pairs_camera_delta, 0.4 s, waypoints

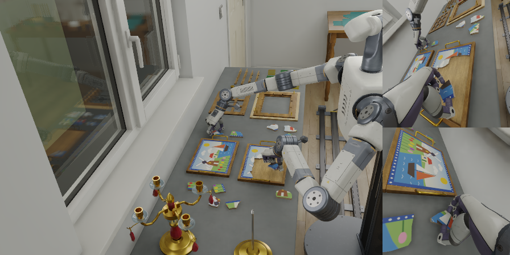R 137 35 2044, 10 84 53, -79 39 -47, 22, tips 17 21 107, 17 71 108, 6 45 63, -10 43 56, -22 41 51. L 382 179 1686, 11 85 52, 39 45 -80, 26, tips 16 -19 107, 16 -75 108, 6 -45 63, -10 -43 55, -22 -42 50. Base. Camera 1126, -9 -84 -53

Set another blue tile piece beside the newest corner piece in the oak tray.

R: position x=+0 y=+0 z=+0 grip=-15 thumb thumb_x=+1 thumb_y=+12 thumb_z=-4 index index_x=+2 index_y=-12 index_z=-4 middle middle_x=+0 middle_y=+0 middle_z=+0 ring ring_x=+0 ring_y=+0 ring_z=+0 little little_x=+0 little_y=+0 little_z=+0 | L: position x=+36 y=-43 z=+79 rotation rx=-3.8 ry=-34.6 rz=-20.7 grip=-15 thumb thumb_x=+1 thumb_y=-11 thumb_z=-3 index index_x=+2 index_y=+12 index_z=-4 middle middle_x=+0 middle_y=+0 middle_z=+0 ring ring_x=+0 ring_y=+0 ring_z=+0 little little_x=+0 little_y=+0 little_z=+0 | base forward=+0 left=+0 turn_left=+0.0
